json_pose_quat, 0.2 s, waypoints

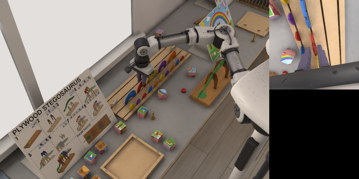R 738 152 78, 0 0 -100, 96 27 0, 18. Base. Camera -103 800 1232, 53 -38 -75, -59 -81 -1
{"arm": {"position": [0.738, 0.152, 0.078], "rotation": [0.001, 0.605, 0.796, 0.000], "gripper": 0.018}, "base": [0.000, 0.000, 0.000]}

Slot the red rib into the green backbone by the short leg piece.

{"arm": {"position": [0.737, 0.151, 0.079], "rotation": [0.002, 0.605, 0.796, -0.002], "gripper": 0.000}}
